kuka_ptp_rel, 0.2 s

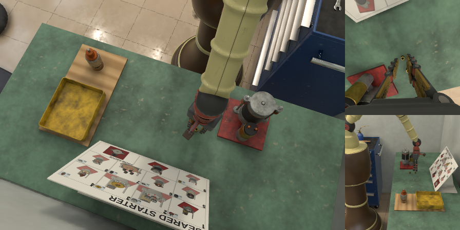R joints 2 40 37 74 -1 29 -159, 652 -22 898, 1 -1 -100, -38 -92 0, 25. Torso joints 405. Base. Camera 871 -75 1741, -27 -5 -96, -23 97 1

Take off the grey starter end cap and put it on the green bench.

PTP_REL {A1 0.06, A2 -4.65, A3 -1.07, A4 2.48, A5 0.36, A6 3.54, A7 1.11}
GRIP(64.8)
